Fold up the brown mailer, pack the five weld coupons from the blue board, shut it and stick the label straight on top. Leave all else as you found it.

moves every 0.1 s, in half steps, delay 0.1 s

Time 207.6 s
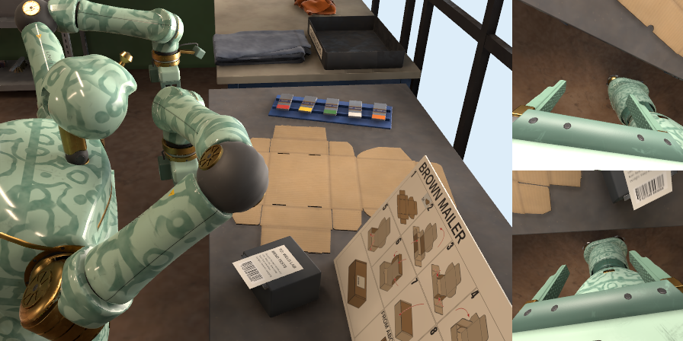C534 R469665456500600501525501403110e495600388 L448663558500600501524501403110e377601552

hold
R499494498 L499494498
R497484500e485474497 L497484500e498472488
R496470498e472454494 L496468498e497450484
R496456498500500497500e470444491 L493456498500500497500e497440484
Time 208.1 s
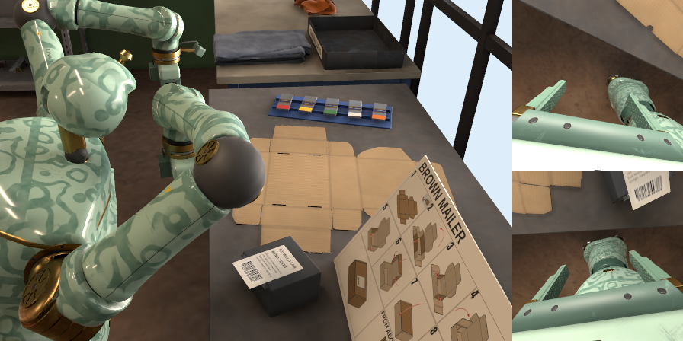C534 R469663456500600500525500403110e493598388 L448660558500600501524501403110e377599551

R496448498e471444490 L496448498e499438486
R497446500e472446491 L498446501e500440490
R500452500e478450492 L500452500e501446494
R500456500e482456494 L499458498e502452499
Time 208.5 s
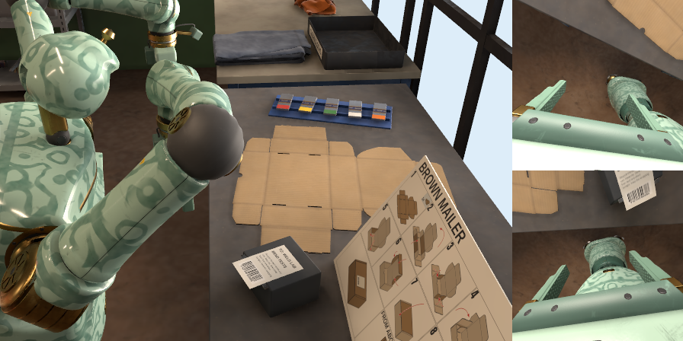C534 R468652455501600501525500403110e487586386 L448649558501600501524501403110e376586548

R499458498e482458494 L499458498e500454500
R499458498e483458495 L500458500e500454500
R500460500e483458495 L500458500e500454500
R500460500e485458497 L500460500e500456500
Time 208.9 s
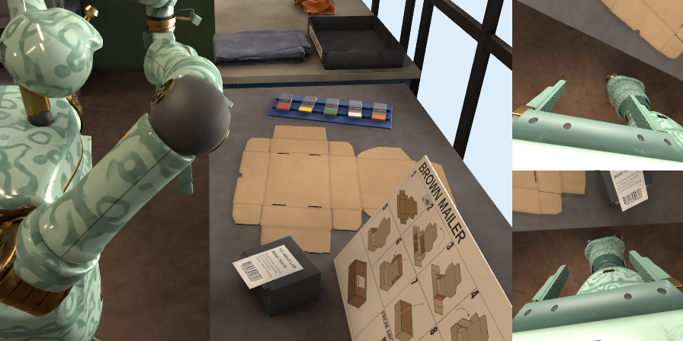C534 R468642455501600501525500403110e482574385 L448639558501600501524501403110e376573547

R500460500e485458497 L500458500e500456500
R500458500e486458496 L500458500e503456500
R500458500e486460496 L500458500e503456500
R502460499501500502500e487462497 L500462500e504458502
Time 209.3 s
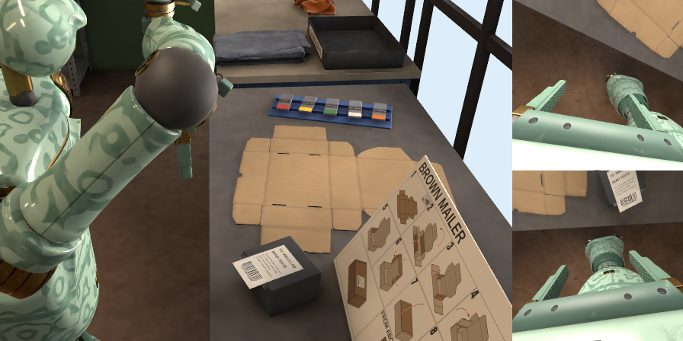C534 R468634455501600501525500403110e480568384 L448632558501600501524501403110e377566547

R503470500e492464499 L502470499500500500500e505460503
R503482500e496474501 L503482500e507470505
Le505486503
L500500500500500500500
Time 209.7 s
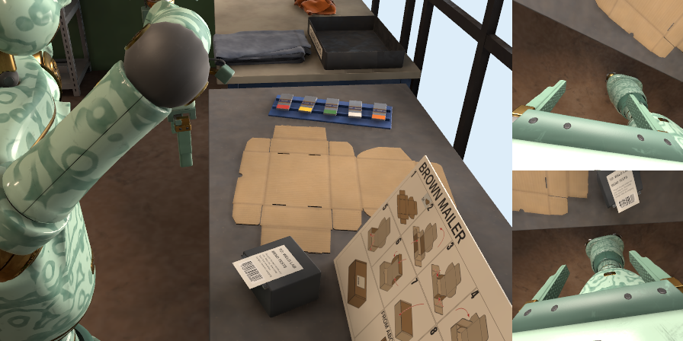C534 R469629455500600501525501403110e478560384 L448627558500600501524501403110e378558548

hold
R499498498500500500500
hold
B500501500
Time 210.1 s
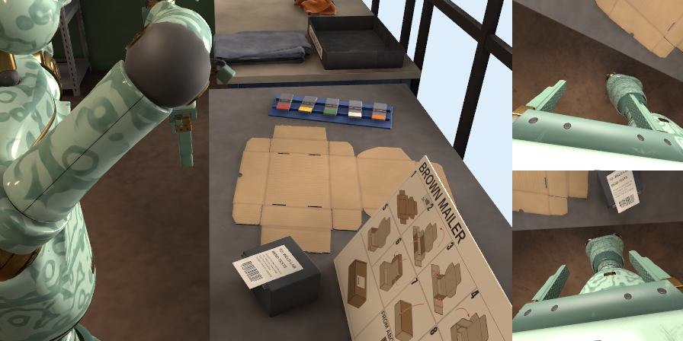C534 R469629455500600501525501403110e478560384 L448627558500600501524501403110e378558548

R500498500 B500504499
B501509497
B502515494
B502520492
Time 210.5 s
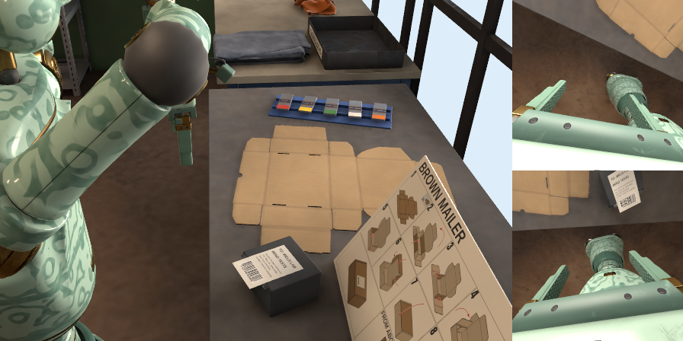C534 R469629458500600501524501403110e477560387 L449627561500600501523501403110e378558552

B503526491
B503531489
B504536487
B504540486
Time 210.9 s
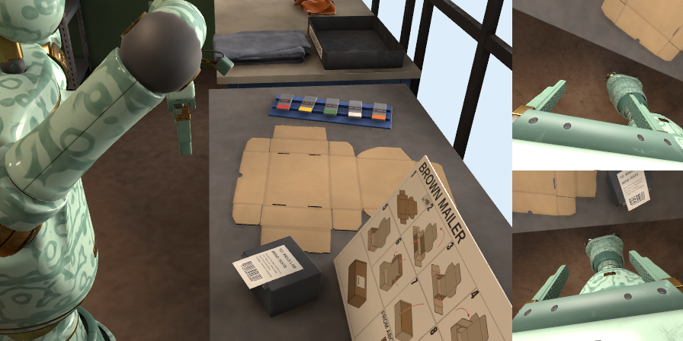C534 R468629468500600501521501402110e474560397 L451627572500600501520501402110e381558564

L500498500 B505545484
B506547483
B506551481
B506554480
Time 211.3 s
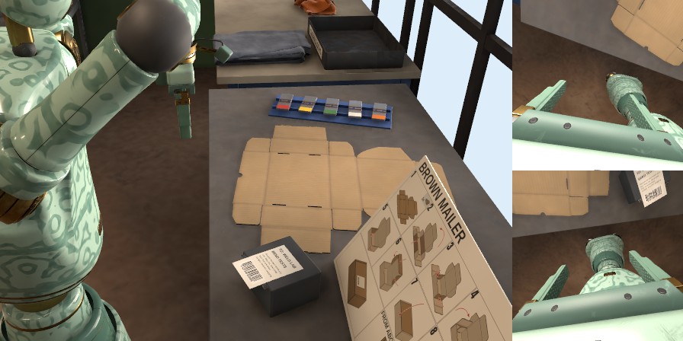C534 R467629482500600501516501401110e471560408 L455626586500600501516501401110e384558579

B506555480
B507557480
B507558479
B507560478
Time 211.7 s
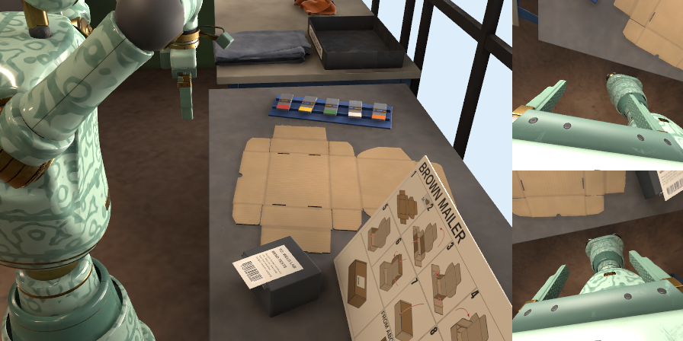C534 R467629501500600501511501401110e466560426 L462626605501600501510501401110e390558602

B507560479
B507559479
B506557480
B506555480
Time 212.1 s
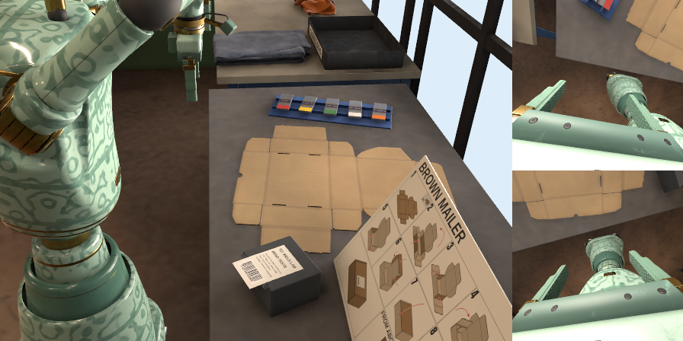C534 R469629521500600501504501400110e463560447 L470627626501600501504501400110e398558627

B506554480
B506550482
B506547483
B505543484
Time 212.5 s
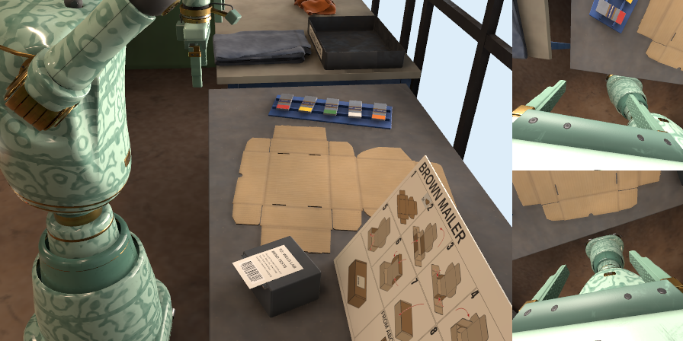C534 R471629541500600501498501400110e461560469 L479627645501600501497501400110e408558654

B504539486
B504535488
B503531489
B502526491
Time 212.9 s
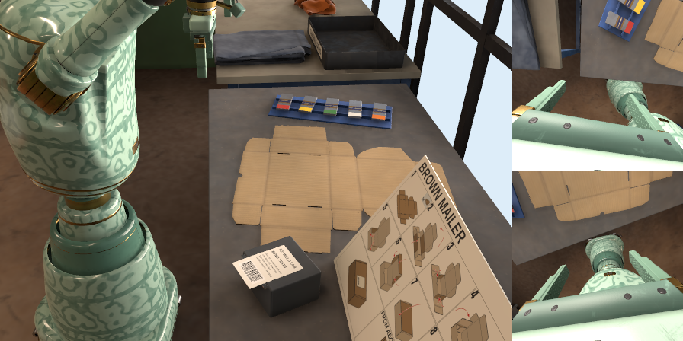C534 R473629551500600501494501400110e461560479 L485627655501600501494501400110e414558665

B502520493
B502514495
B501509497
hold
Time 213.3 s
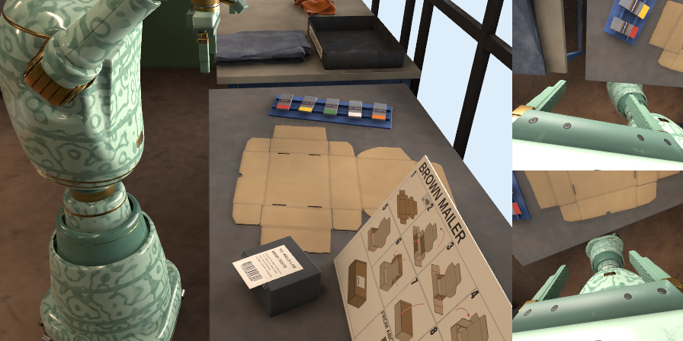C534 R475629557500600501492501400110e460560486 L488627661501600501492501400110e418558673

hold
hold
hold
hold
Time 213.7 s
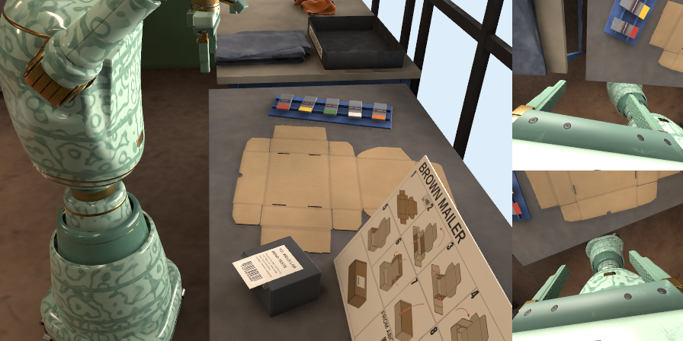C534 R475629557500600501492501400110e460560487 L488627661501600501492501400110e418558674

hold
L498498501499500498500
L500500503496502498500
L499502506492504496500
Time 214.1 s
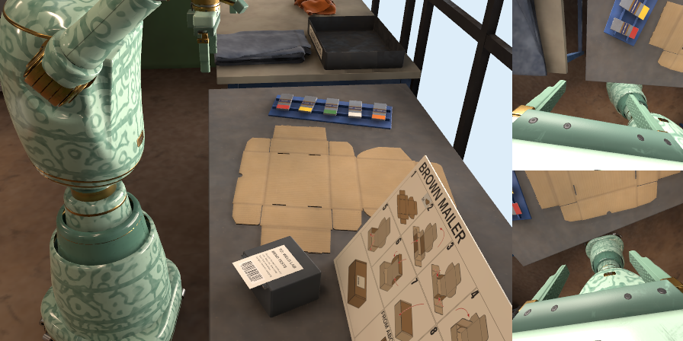C534 R475629557500600501492501400110e460560487 L488627662501600500491500400110e417558675

L500504510487506493500
L502506512482510491500e479548540
L503510510480512488500e479562548
L507514505477516485500e482572548
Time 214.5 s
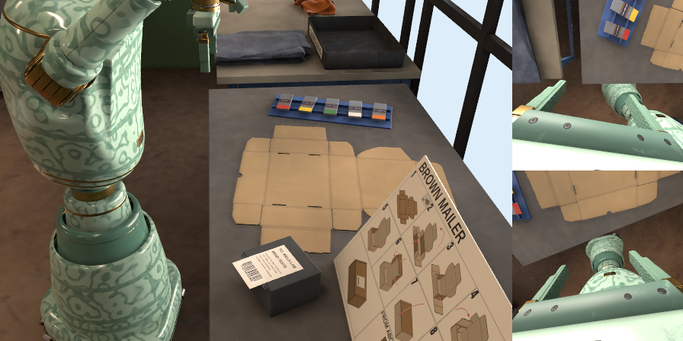C534 R475629558500600501492501400110e460560487 L489628664507599487484488402110e413568683

L513518497475520485500e489584550
L518522488472526481500e499596547
L527524476471532480500e513604541
L535524461471538477500e531612534
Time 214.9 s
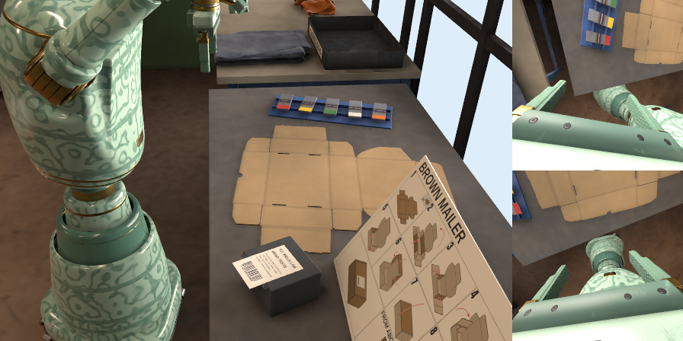C534 R475629558500600501492501400110e460560487 L492632663515594468467474409110e412582691

L543520442471542474500e546614525
L549512424474548472500e566606511
L555504406478552469500e586600497
L555492391481556467500e599586482
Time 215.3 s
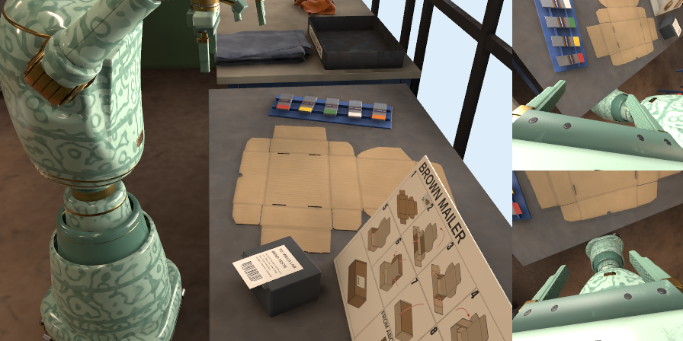C534 R474629558501600501492501400110e460560487 L501636649517582445434467432110e422606696

L554482376485558466500e612566466
L549484370492556468500e619542453
L549500373505550475500e617524441
L547518380520542484500e618502430
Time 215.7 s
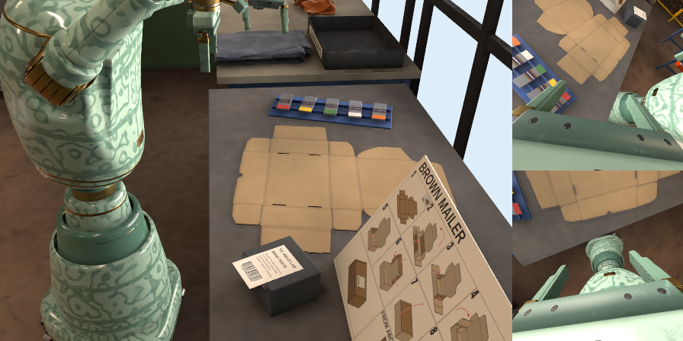C534 R475629558501600501492501400110e460560487 L513634623508574433407481469110e445621689

L544530392534532488500e607482423
L541532405543526486500e595466420
L538524417547522482500e582452418
L535514433548518479500e567448420
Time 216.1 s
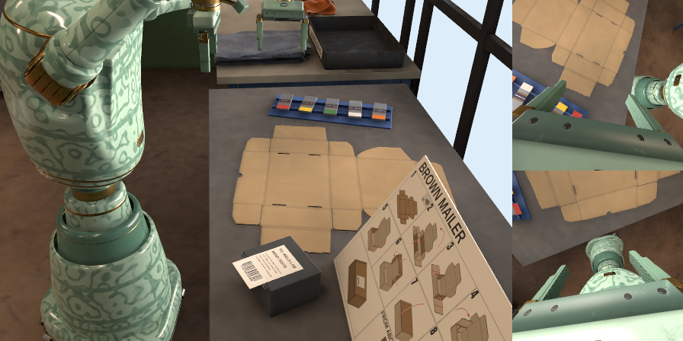C534 R475629558500600501492501400110e460560487 L523640601501588453401496491110e469618673

L534504449546514478500e550444428
L531498462544512477500e540444432
L527494473536508478500e526450446
L523490481530506480500e516454456
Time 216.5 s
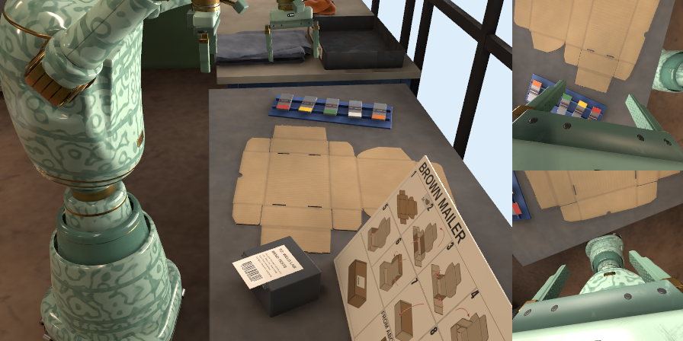C534 R475629557500600501492501400110e460560487 L530641590511598483401512504110e481606656

L517488489523504484500
L511490494515504490500
L506494498509502495500
L503498500503500497500
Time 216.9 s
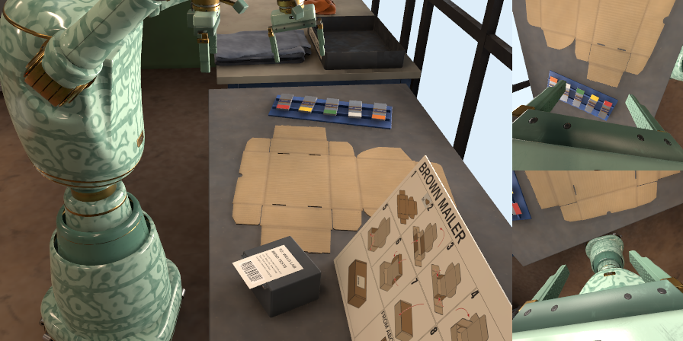C534 R475629557500600501492501400110e460560487 L534639588520598498403520510110e484599648

hold
hold
hold
R531524462499480498488 L523548497500500500473
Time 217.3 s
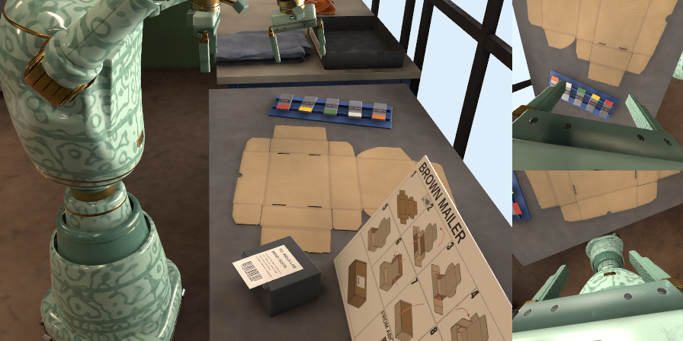C534 R475629558500600501492501400110e460560487 L534639588521598498403521509110e484599648

R563550425495462497475 L551596492500500500460
R580566409495454497500 L566622490498500501460
R579562410495454497488 L565618491499500498460
R573560412493454495500 L560614495499500498460
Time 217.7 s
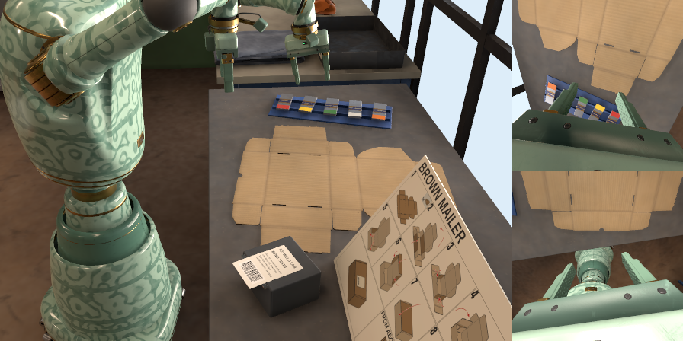C534 R488639543502600499519498402073e465570477 L545658586520598498402520509056e487610644

R573558412494454492488 L561614492499500498460
R579562410495452494500 L563618492
R580562409493452495488 L561612492
R577560411495454494500 L536568497
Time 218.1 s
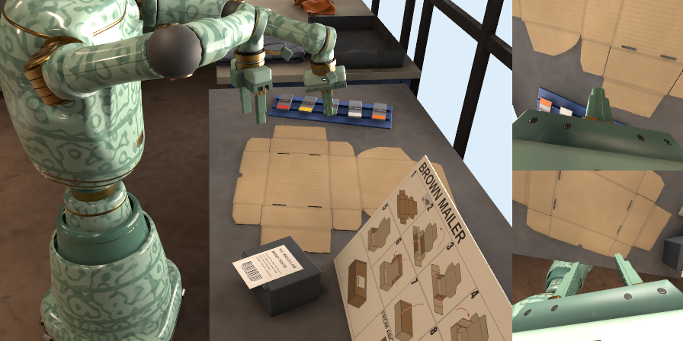C534 R507654521507600496554493416049e468590460 L559685585519598498402519509000e489627627

R577560411494454492488 L510524500
R577558411494454492500
R579562410494454492487 L500500500
R580562409495454494500
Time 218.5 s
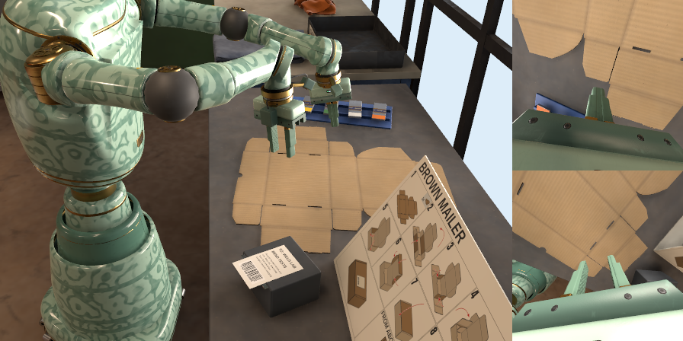C534 R521665505512599496576488437025e467602454 L561688585520598498403520509000e489628625

R580560412494454492488
R580560409494452492500
R580558412494452492488
R582558410494454492500
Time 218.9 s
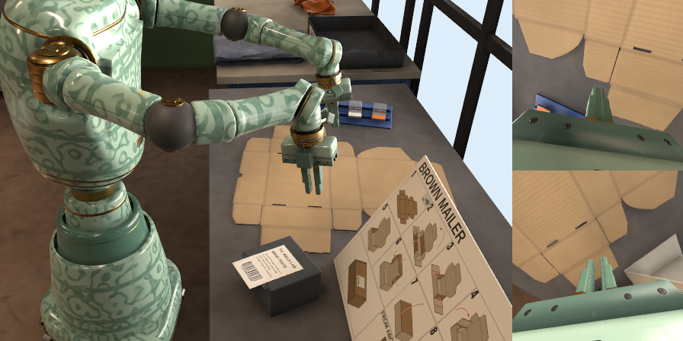C534 R540681483517599497594483471000e466618452 L561689585520598498403521509000e489628625

R577554417494458492500
R546532449495472494500
R518510480
hold
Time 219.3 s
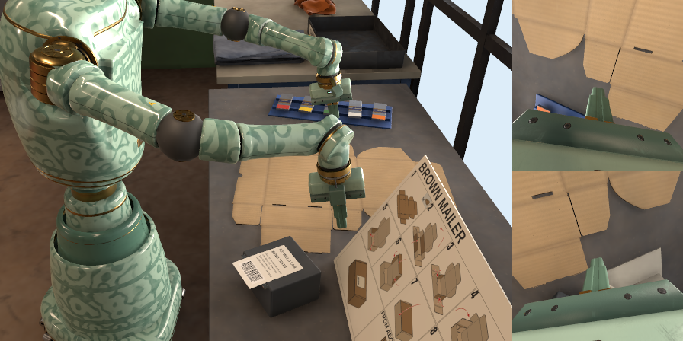C534 R550689472520598498598480491000e469624457 L561689585520598498403520509000e489629625

hold
hold
hold
R500496503
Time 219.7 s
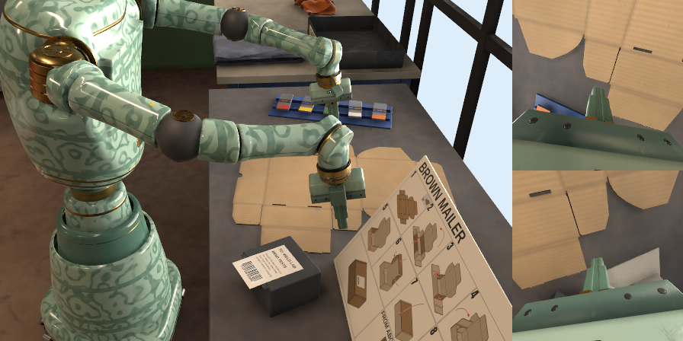C534 R550689471521598498597479491000e469624457 L561689585520598498403520509000e489628625

hold
hold
hold
R500520518 L499524511
R501542536 L498546520500498500500e495516507
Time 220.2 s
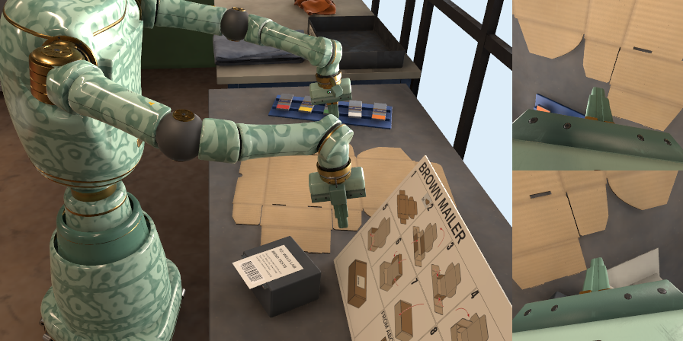C534 R551688472521598498597479491000e469625458 L561689585520598498403521509000e489629625

R502550537 L498554523
R501544530 L500544516
R499538514 L499538508
R499530506 L498528501
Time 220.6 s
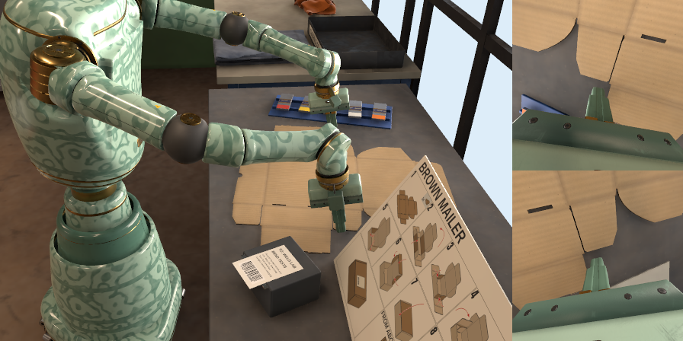C534 R551698479521598498597479491000e471629462 L561699589520598498402520508000e488633626

R500516500 L498516501
hold
hold
R488504504 L487508503
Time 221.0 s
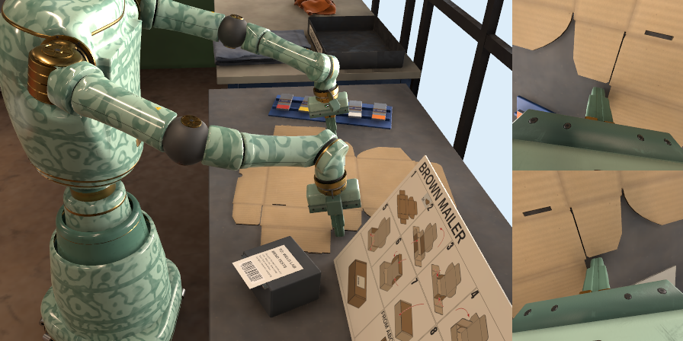C534 R551701479521598498597479491000e471631464 L561701589521598498403521509000e488634625

R476500512e487490472 L474504506
R459500523501498502500e484488464 L457502520
R447500536 L445502534
R445500540 L444502543
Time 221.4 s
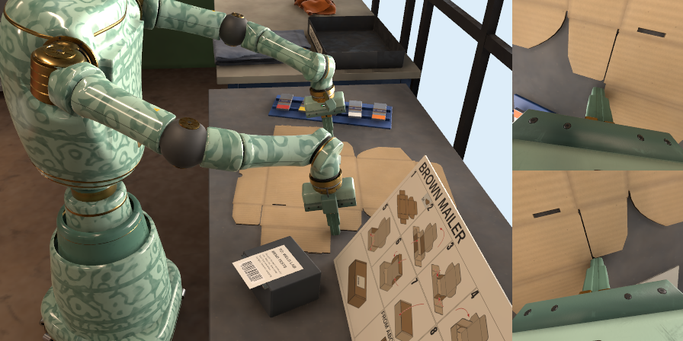C534 R546701482521598498597478491000e468629457 L555701592522598498403522509000e486634637

R448500540 L447502543
R448500537 L448502540
R448500537 L446502541
R448500537 L446502541
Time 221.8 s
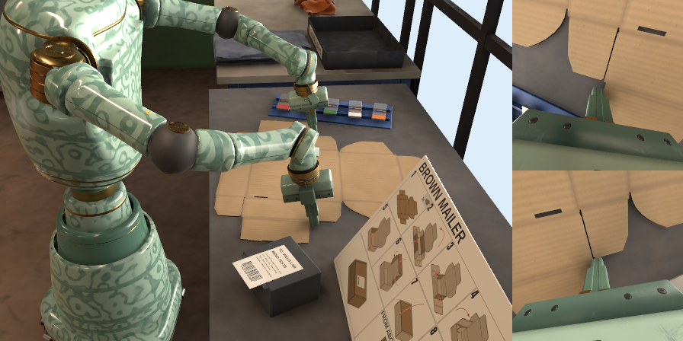C534 R536700489522598498597478491000e465628453 L546701599522598498403522508000e482634648

R448500537 L448502540
R449500539 L448502540e472488551
R452500536 L451502538
R467500526 L467502526
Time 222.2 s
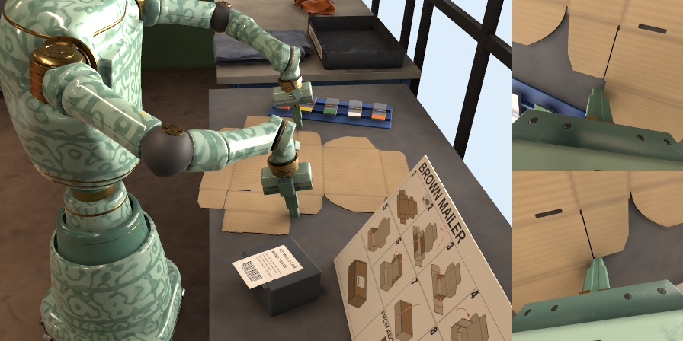C534 R524700497522598498597478491000e462627449 L534701608521598498403521509000e474632662

R487500513 L486502511
hold
hold
R504488489 L502490496
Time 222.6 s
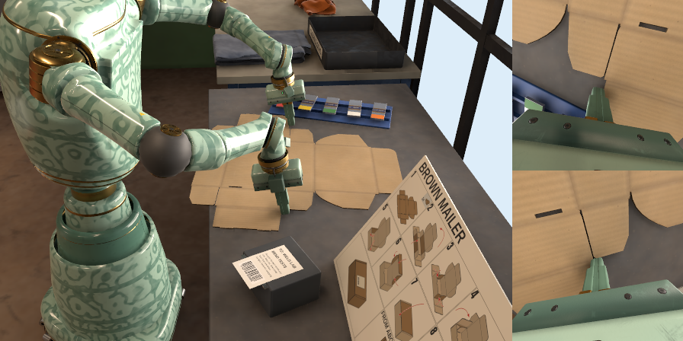C534 R522700500521598498597479491000e462627449 L532701610521598498403521508000e473632664

R500472477504500499510 L502476483500496503523
R466446497516500495509 L485462450498478507500
R426432529530498489500 L463462419494458512540
R400440548535492479504 L456472407494446512500
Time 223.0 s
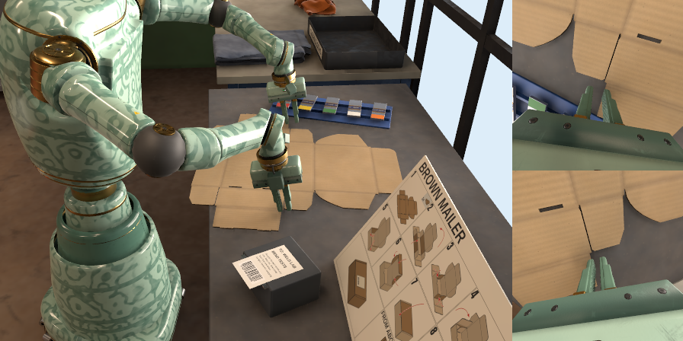C534 R519695498522597503597478490008e458625444 L531697606519598498402519501023e476630661

R388456555533486471507 L458486408494442512518
R385470558529482463500 L464498411494438512500
R393472556530480460500 L468506413496436511518
R441474551528478459500 L468508413498436510500
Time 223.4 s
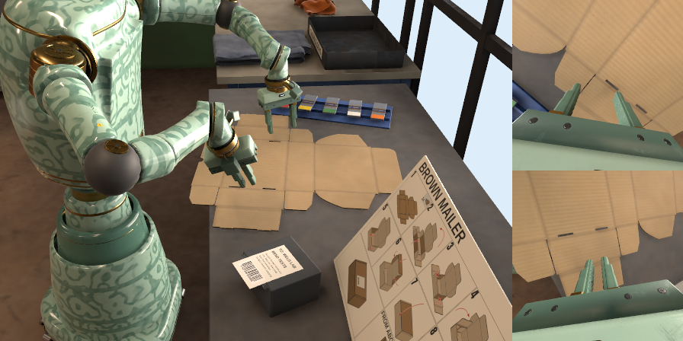C534 R494684510543585530590457493015e436627428 L521694583510600500411509455074e485628645

R490476544528478459505 L468508413498436510518
R503486539527478454500 L469508414496436511500
R483500537523480453504 L471510420495442509504
R442520540516482456500 L479512445497460505500
